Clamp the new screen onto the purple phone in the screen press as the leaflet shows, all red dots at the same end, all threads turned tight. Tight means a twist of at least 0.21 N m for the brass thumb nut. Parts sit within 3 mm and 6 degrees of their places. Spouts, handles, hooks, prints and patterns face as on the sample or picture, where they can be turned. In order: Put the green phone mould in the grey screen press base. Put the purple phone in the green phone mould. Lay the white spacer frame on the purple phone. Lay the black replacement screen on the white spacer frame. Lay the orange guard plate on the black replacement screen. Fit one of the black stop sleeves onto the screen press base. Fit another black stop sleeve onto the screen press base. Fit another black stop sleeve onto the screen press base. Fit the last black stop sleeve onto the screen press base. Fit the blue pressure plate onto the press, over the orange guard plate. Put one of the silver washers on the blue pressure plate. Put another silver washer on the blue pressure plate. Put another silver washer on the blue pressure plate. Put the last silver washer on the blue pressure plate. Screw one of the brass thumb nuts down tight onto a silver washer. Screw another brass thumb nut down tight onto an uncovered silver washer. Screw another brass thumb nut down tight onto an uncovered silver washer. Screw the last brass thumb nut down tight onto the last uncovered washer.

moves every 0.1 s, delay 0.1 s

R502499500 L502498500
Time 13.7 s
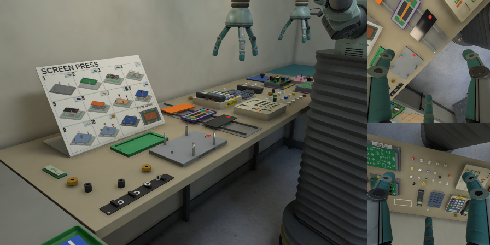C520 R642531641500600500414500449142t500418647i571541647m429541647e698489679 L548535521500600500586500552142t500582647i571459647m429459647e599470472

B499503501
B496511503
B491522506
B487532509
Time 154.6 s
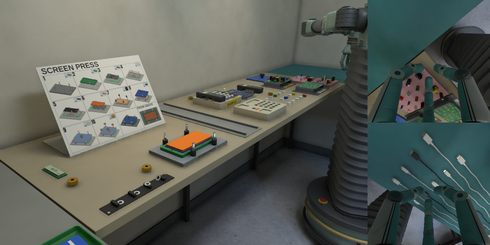C520 R837579735499600500587501451025t500480647i518510647m482510646e871507675 L763584738499600500565501424025t500520647i518490647m482490647e691523733

hold
hold
hold
hold
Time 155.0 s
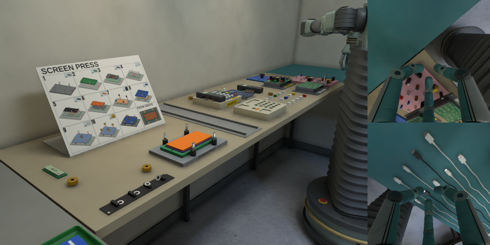C520 R835579735500600500587500451025t500480647i518510647m482510646e871507675 L761584737500600500565500424025t500520647i518490647m482490647e691523733

hold
hold
hold
hold
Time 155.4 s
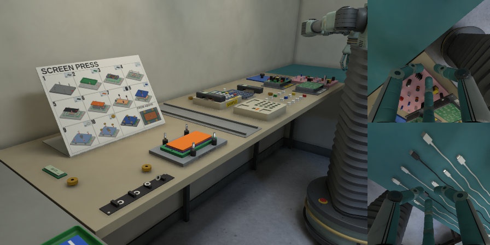C520 R836579735499600500587501451025t500480647i518510647m482510646e871507675 L762584737500600500565500424025t500520647i518490647m482490647e692523733

hold
hold
hold
L498499500
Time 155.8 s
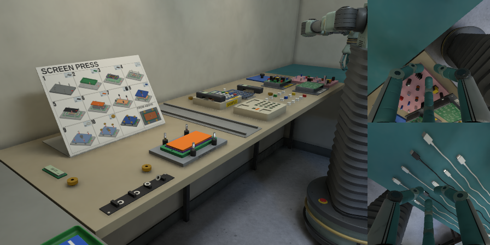C520 R836579735499600500587501451025t500480647i518510647m482510646e871507675 L762584737500600500565500424025t500520647i518490647m482490647e691523733

L488499502t500508500i507496500m493496500
L476498505500499500500t500509500i508495500m492495500
L459498509500498500500
L446498513
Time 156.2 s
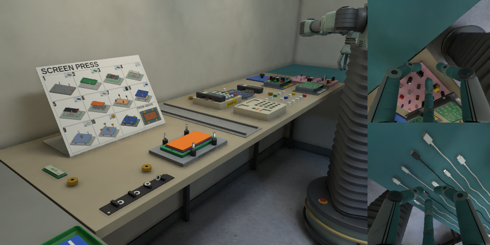C520 R836579735499600500587501451025t500480647i518510647m482510646e871507675 L758584738500600500565500424039t500528647i523486647m476487647e689523733

L437499515500498500500
L432499517500497500500
L431499517500497500500
L430499517500497500500e445497478
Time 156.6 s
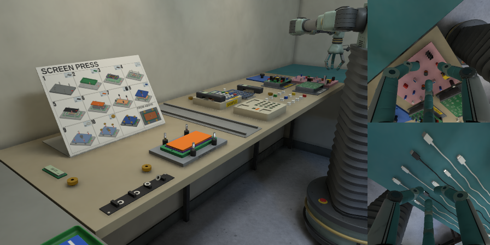C520 R836579735499600500587501451025t500480647i518510647m482510646e871507675 L739584744500600500567500426043t500529647i526485647m474485647e672521730

L431499517500497500500
L430499516
L430499517500497500500
L430499517
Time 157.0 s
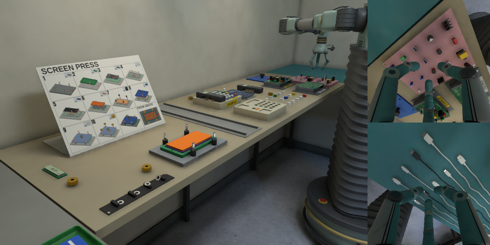C520 R836579735499600500587501451025t500480647i518510647m482510646e871507675 L717584750500600500569500428043t500529647i526485647m474485647e654520722

L430498517501497500500
L431498517500497500500
L431498517500497500500
L431499517500497500500
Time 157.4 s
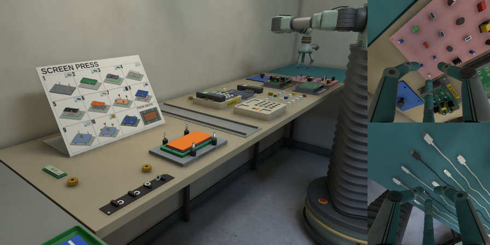C520 R835579735500600500587500451025t500480647i518510647m482510646e871507675 L695584756500600500571500430043t500529647i526485647m474485647e640517713

L431499518
L431499517501497501500
L431498517501497501500
L430498517501497501500
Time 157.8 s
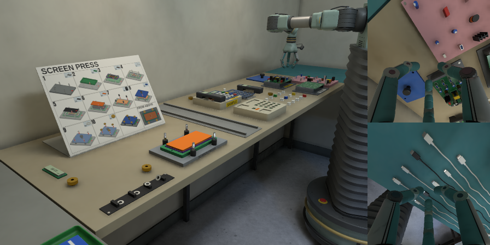C520 R835579735500600500587500451025t500480647i518510647m482510646e871507675 L673584762500600500573500432043t500529647i526485647m474485647e632515706

L430498517500497500500
L431499517500497500500
L434502516
L440505515501498501500
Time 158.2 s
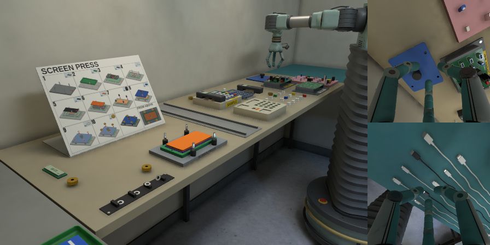C520 R835579735500600500587500451025t500480647i518510647m482510646e871507675 L649584768501600500576499435043t500529647i526485647m474485647e628514701

L455513510
L472518506
L488516502500499501500
hold
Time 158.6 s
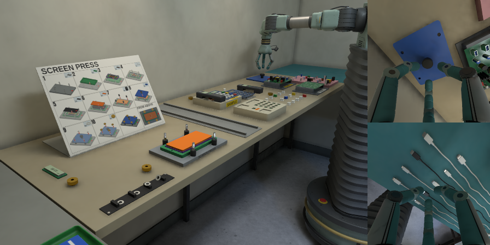C520 R835579735500600500587500451025t500480647i518510647m482510646e871507675 L637589771500600500577500436043t500529647i526485647m474485647e629516702

hold
hold
L500498498
hold
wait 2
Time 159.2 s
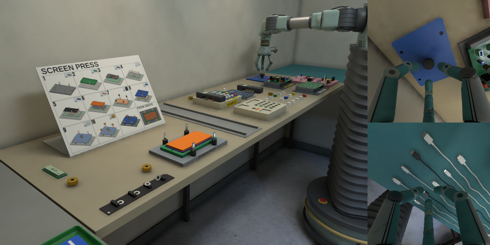C520 R835579735500600500587500451025t500480647i518510647m482510646e871507675 L636590772500600500577500436043t500529647i526485647m474485647e629517702

L502498498
L502497498
hold
hold
hold
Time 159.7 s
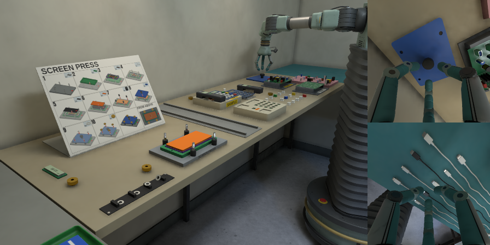C520 R835579735500600500587500451025t500480647i518510647m482510646e871507675 L637590771500600500577500436043t500529647i526485647m474485647e629517702

L502506500
L502514500500501499500
L502519500
L501519499
L501515499
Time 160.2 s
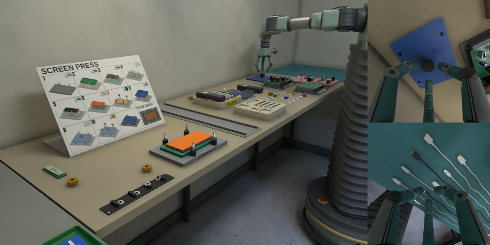C520 R835579735500600500587500451025t500480647i518510647m482510646e871507675 L637594772501600500577499436043t500529647i526485647m474485647e630519703

L501512499
L501507499
hold
hold
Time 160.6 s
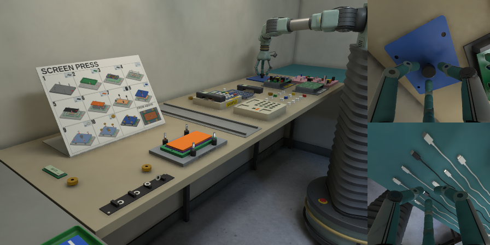C520 R835579735500600500587500451025t500480647i518510647m482510646e871507675 L637599772501600500576499436043t500529647i526485647m474485647e631521703

hold
hold
Lt500494500i495503500m505503500
hold
Lt500494500i495503500m505503500
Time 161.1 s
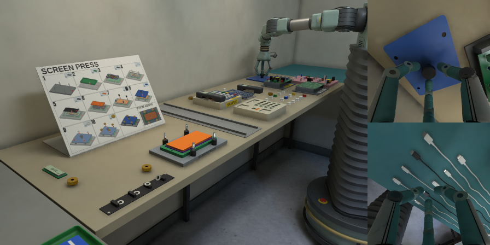C520 R835579735500600500587500451025t500480647i518510647m482510646e871507675 L637599772501600500576499436036t500525647i522487647m477487647e631521703

Lt500494500i495503500m506503500
Lt500495500i495503500m506503500
Lt500499499i495503499m501501499
Lt500495498i494504497m507504497
Lt500489495i487508493m515509492
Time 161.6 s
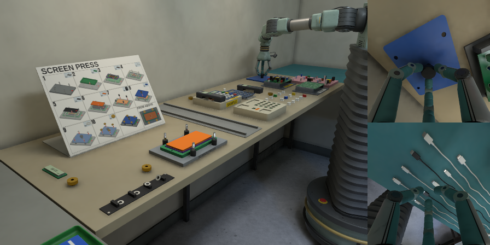C520 R835579735500600500587500451025t500480647i518510647m482510646e871507675 L637599772501600500576499436028t500522647i519489647m480489647e631521703

Lt500487494i485509491m517510491
L501498498
L501494498t500488495i486508493m516509492
L501487498t500487495i484510492m518510491
L501474499t500488495i485509492m517509491
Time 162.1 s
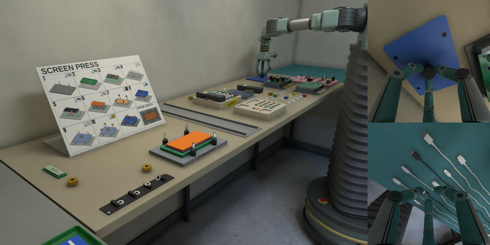C520 R835579735500600500587500451025t500480647i518510647m482510646e871507675 L637599772501600499576499436026t500520646i518490647m481489647e631520703

L501458499t500486494i483510491m519511490
L508445495t500484493i480511489m520512489
L521440490t500484492i479511488m521513488
L537449482t500484492
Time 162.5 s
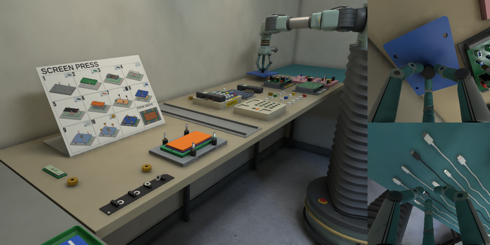C520 R835579735500600500587500451025t500480647i518510647m482510646e872507675 L639585771501600500577499436026t500520646i518490647m482489647e628515701

L552466476
L562482471
L567491469
L569495468
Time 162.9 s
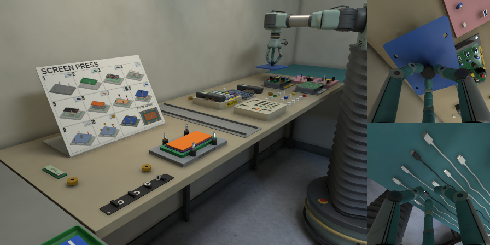C520 R835579735500600500587500451025t500480647i518510647m482510646e871507675 L656577763500600500576500436026t500520646i518490647m482489647e626512699

L570496468
L570497468
L568497469500500500500
L560497472
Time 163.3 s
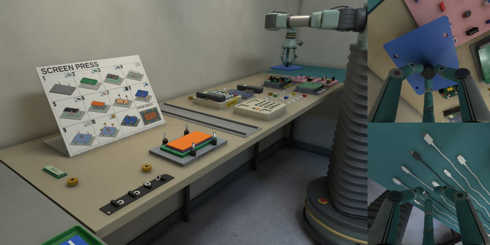C520 R835579735500600500587500451025t500480647i518510647m482510646e871507675 L675577755500600500576500436026t500520646i518490647m482489647e628513701

L550496477m520514488
L535496483
hold
L509497494
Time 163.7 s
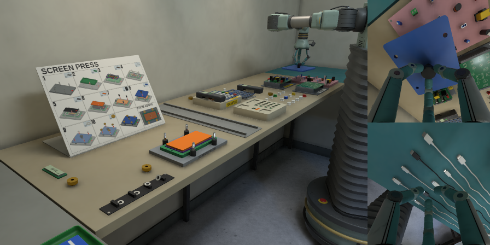C520 R835579735500600500587500451025t500480647i518510647m482510646e871507675 L691577748500600500577500436026t500520646i518490647m481489647e633514707

hold
hold
hold
B499500500
B494503504
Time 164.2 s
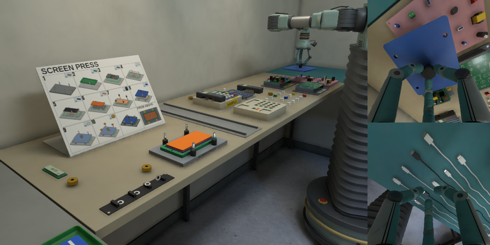C520 R835579735500600500587500451025t500480647i518510647m482510646e871507675 L691577748500600500577500436026t500520646i518490647m481489647e633514707

B483509512
B470516521
B458521528
B450525533
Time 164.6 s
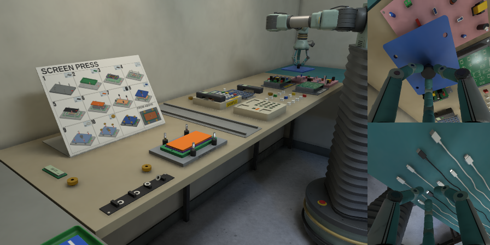C520 R825580733499600500589501455025t500480647i518510647m482510646e860507672 L681577739500600500579500439026t500520646i518490647m481489647e620514691

B444527537
B443528538
B444527537
B450524534
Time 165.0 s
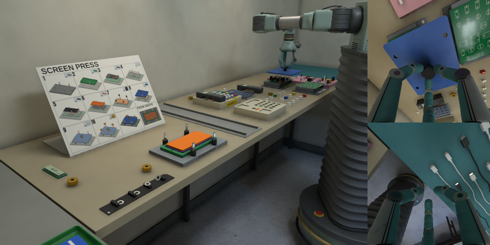C520 R794578719500600500594500465025t500480647i518510647m482510646e836507664 L650577710501600500585500448026t500520646i518490647m481489647e596514657

B457521529
B468516522
B479511514
B491505507
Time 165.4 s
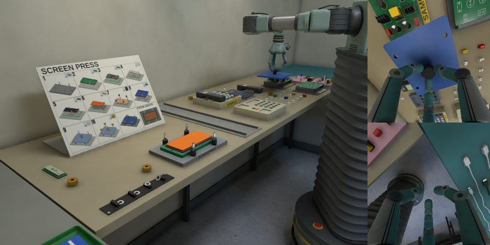C520 R774578708500600500596500472025t500480647i518510647m482510646e822507658 L631577688501600501589500455026t500520646i518489647m481489647e584515635

B493506506
B486512511
B474522520
B463530527
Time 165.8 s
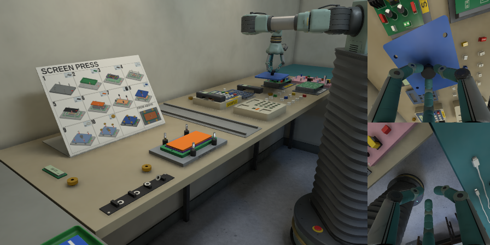C520 R769581708499600499597501475025t500480647i518510647m482510646e815507656 L626578684500600499590500457026t500520646i518490647m481489647e576514624

Li479510488m520515488 B455536533
B451539536
B450540537
B452538536
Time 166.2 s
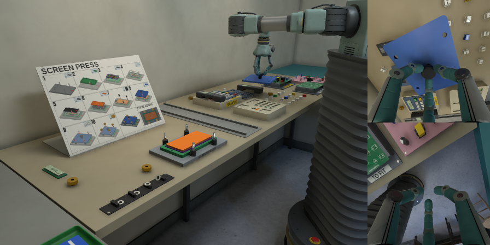C520 R742578693500600501599500483025t500480647i518510647m482510646e797506648 L601577656501600501594500465026t500520646i517489646m481489647e560514599

B457535533
B464530528
B472523522
B482514514
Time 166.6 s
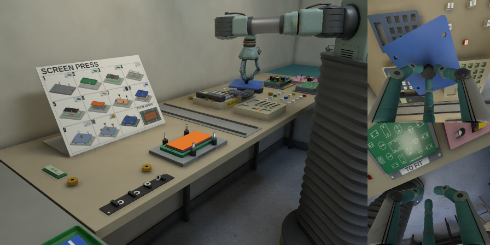C520 R713579676500600500600500493025t500480647i518510647m482510646e770507636 L577577625501600500597500475026t500520646i517489646m481490647e542515562

B492507507
B495507505
B489516511
B479528520
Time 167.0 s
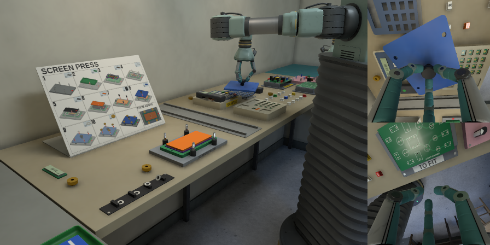C520 R708579673499600500600501496025t500480647i518510647m482510646e766507635 L573577619500600500597500477026t500520646i517489646m481490647e540515557

B471538527
B465545532
Li480512489m521513488 B461550536
B460551537
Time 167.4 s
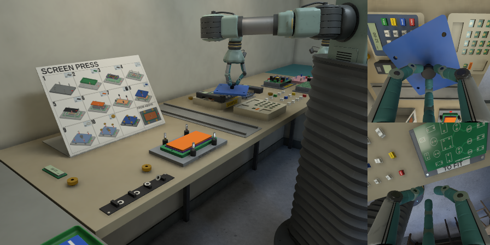C520 R681578657500600500600500504025t500480647i518510647m482510646e740507624 L551577592500600500599500485026t500520646i517489646m481490647e521514522

B462548535
B466543532
B471536527
B478528520
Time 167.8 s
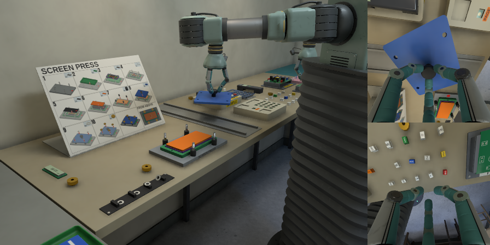C520 R655579640500600500599500513025t500480647i518510647m482510646e720507613 L532577563501600500600499494026t500520646i518489646m481489647e510514497

B487517513
B494508506
B496509506
B492519512
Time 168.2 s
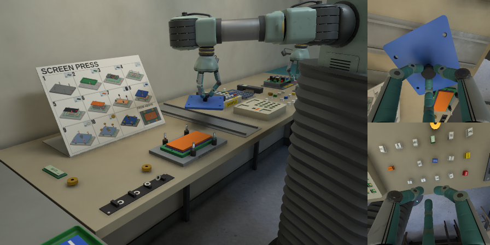C520 R643579630500600500598500517025t500480647i518510647m482510646e709507607 L523577548501600501600499499026t500520646i518489646m481489647e505515482

B486533522
B479544529
B475552535
B473557538
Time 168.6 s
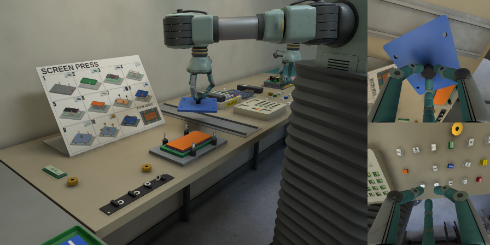C520 R628580622499600499597501523025t500480647i518510647m482510646e694507600 L513577534500600500600500504026t500520646i518489646m481489647e496514463

B473558538
B474555536
B476548533
B480540528
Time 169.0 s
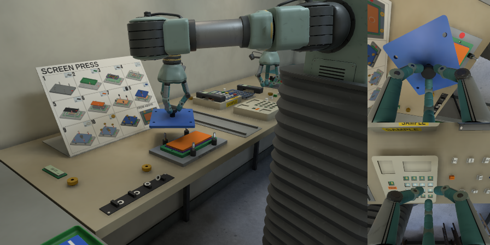C520 R591579594500600500594500535025t500480647i518510647m482510646e658507580 L488577492500600501599499516026t500520646i518489646m481489647e481514419

B486530521
B492519513
hold
hold
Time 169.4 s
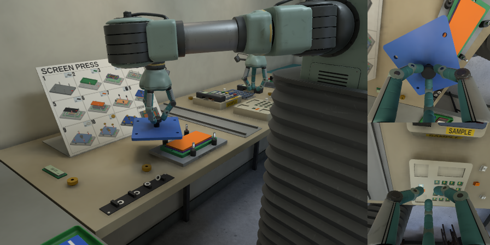C520 R578578581500600500592500539025t500480647i518510647m482510646e648507574 L480577474500600501598499521026t500520646i518489646m481489647e477514405

hold
hold
hold
hold
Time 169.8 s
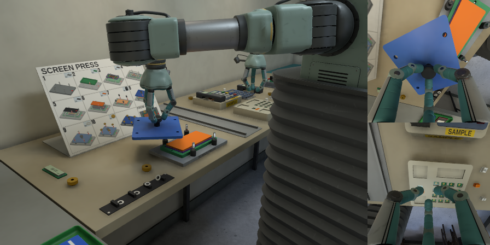C520 R579580583500600499592501539025t500480647i518510647m482510646e648507574 L481577476500600500598500521026t500520646i518489646m481489647e477514405

hold
hold
hold
hold
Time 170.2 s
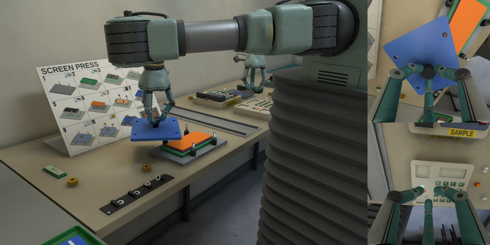C520 R578579581500600500592500540025t500480647i518510647m482510646e648507573 L480577475500600501598500521026t500520646i518489646m481489647e477514404

hold
hold
L509497502500507500500
L517497506500514500500
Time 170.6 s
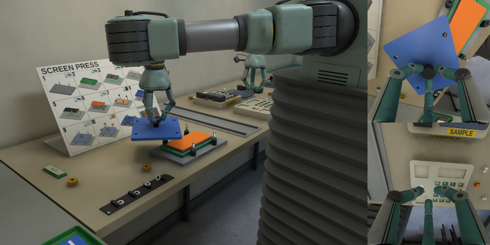C520 R578579582500600500592500539025t500480647i518510647m482510646e648507573 L480577475500600500598500521026t500520646i518489646m481489647e477514404

L529497511500525500500
L538497515500533500500
L546497518500539500500
L549497519500542500500
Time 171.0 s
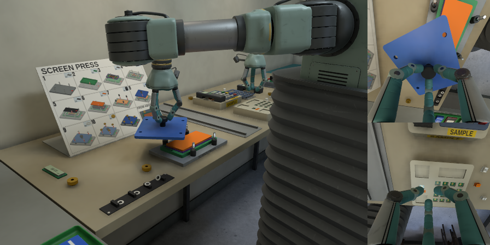C520 R578579582500600500592500539025t500480647i518510647m482510646e648507573 L487577478500600500600500500026t500520646i518489646m481489647e477514408

L549498519500543500500
L545499517500540500500
L534505513500530500500
L522511508500519500500
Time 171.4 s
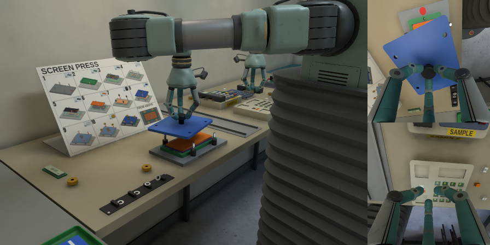C520 R578579582500600500592500539025t500480647i518510647m482510646e648507573 L503578484500600500588500452026t500520646i518489646m481489647e476514420

L512510503
hold
hold
L501498500
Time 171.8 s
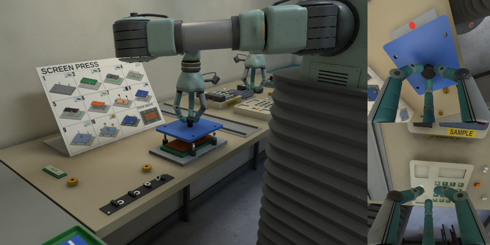C520 R578579582500600500592500539025t500480647i518510647m482510646e648507573 L507581486500600500581500442026t500520646i518489646m481489647e476516423

hold
L501497500
L501498500
L501502500500499500500
L501506500501498501500
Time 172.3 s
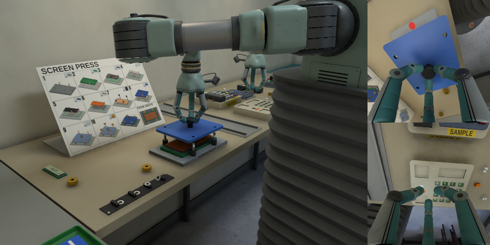C520 R578579582500600500592500539025t500480647i518510647m482510646e648507573 L507582486500600500581500442026t500520646i518489646m481489647e476516423

L501508499
L501508499500498501500
L501507499500499500500
L501506500
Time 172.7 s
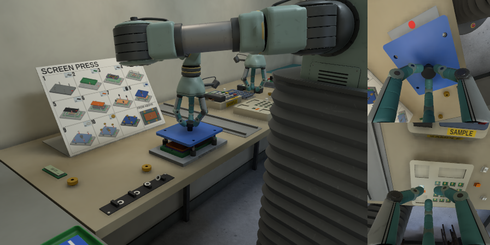C520 R578579582500600500592500539025t500480647i518510647m482510646e648507573 L507585486500600500582500443026t500520646i518489646m481489647e477517423

L501504500
hold
hold
hold
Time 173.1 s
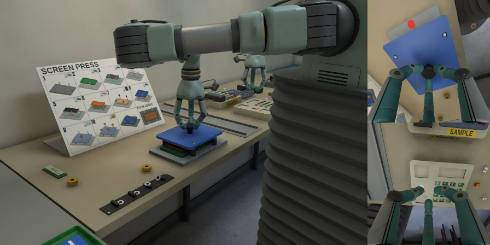C520 R578579582500600500592500539025t500480647i518510647m482510646e648507573 L507587486500600500583500444026t500520646i518489646m481489647e477519423

hold
L502499499
L502501499
L501504499
L501505500
L501505500
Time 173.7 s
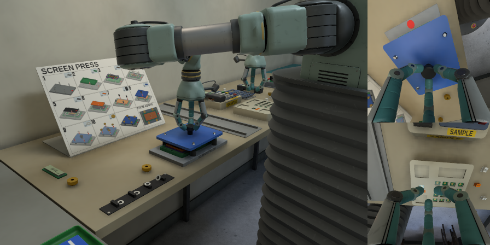C520 R578579582500600500592500539025t500480647i518510647m482510646e648507573 L507588486500600500583500444026t500520646i518489646m481489647e477520423

L501505500
L501503499
hold
hold
